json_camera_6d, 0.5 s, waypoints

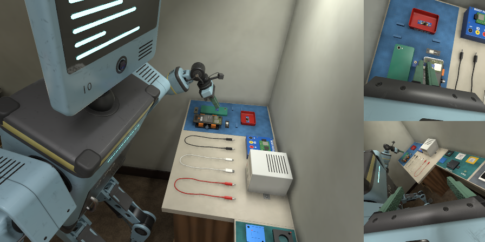R -75 261 363, 43 -5 90, 71 63 -31, 110. L 180 -82 1199, 50 73 47, -17 61 -77, 8. Base. Camera 1567, 0 -79 -61
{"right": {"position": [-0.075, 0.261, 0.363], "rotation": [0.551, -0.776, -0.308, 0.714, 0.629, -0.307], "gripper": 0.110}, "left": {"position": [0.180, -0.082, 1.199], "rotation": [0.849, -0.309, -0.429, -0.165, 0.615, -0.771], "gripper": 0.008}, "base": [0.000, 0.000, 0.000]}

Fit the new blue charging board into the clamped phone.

{"right": {"position": [-0.075, 0.261, 0.363], "rotation": [0.551, -0.775, -0.308, 0.714, 0.629, -0.307], "gripper": 0.110}, "left": {"position": [0.078, -0.054, 1.200], "rotation": [0.852, -0.307, -0.425, -0.166, 0.611, -0.774], "gripper": 0.000}, "base": [0.000, 0.000, 0.000]}
